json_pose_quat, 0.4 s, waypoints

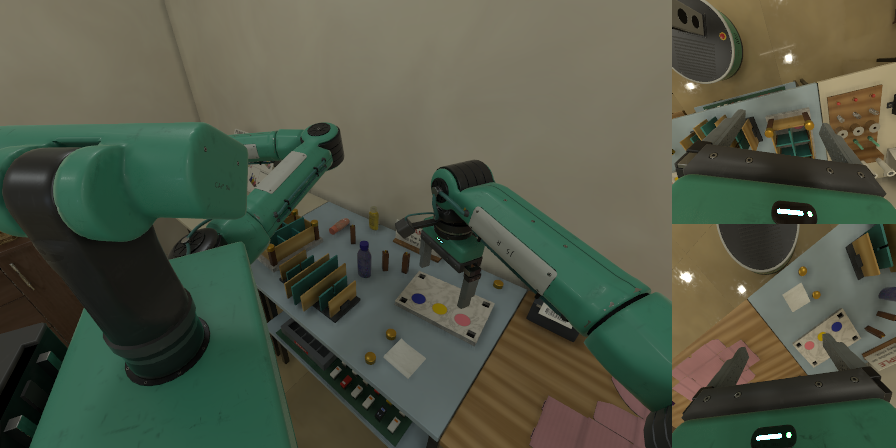R 491 94 330, 0 0 -100, 0 100 0, 110. L 80 682 268, 0 0 -100, 0 100 0, 110. Base. Camera 161 -244 772, 27 78 -56, 93 -36 -6
{"right": {"position": [0.491, 0.094, 0.330], "rotation": [0.001, 0.000, -1.000, 0.001], "gripper": 0.110}, "left": {"position": [0.080, 0.682, 0.268], "rotation": [0.001, 0.000, -1.000, 0.000], "gripper": 0.110}, "base": [0.000, 0.000, 0.000]}

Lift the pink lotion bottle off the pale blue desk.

{"right": {"position": [0.492, 0.096, 0.330]}, "left": {"position": [0.081, 0.684, 0.267]}, "base": [0.008, 0.047, 0.050]}
